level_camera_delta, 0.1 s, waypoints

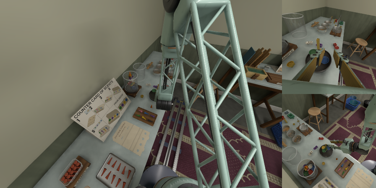R 207 652 602, 21 56 80, 97 0 -25, 43. Base. Camera 781, 0 76 65, 100 0 0

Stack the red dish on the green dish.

R568510543499471501500 B500500500
